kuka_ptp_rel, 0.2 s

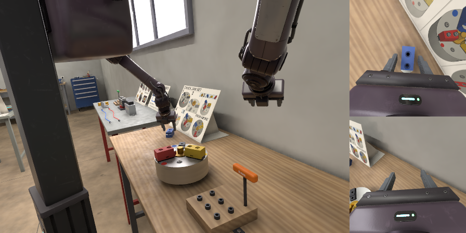R joints 73 85 -122 117 13 -15 -106, 489 -294 1061, 77 28 -57, 35 -94 0, 70. L joints 60 29 -114 46 -31 -17 -31, 589 353 826, 34 25 -91, 58 -82 0, 56. Torso joints 935. Base. Camera -198 -628 1232, 63 73 -26, 74 -67 -10

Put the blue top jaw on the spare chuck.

R: PTP_REL {A1 -0.01, A2 0.04, A3 -0.02, A4 0.07, A5 0.05, A6 -0.03, A7 -0.06}
L: PTP_REL {A1 -2.66, A2 -3.30, A3 0.09, A4 -6.31, A5 1.60, A6 1.89, A7 -0.72}
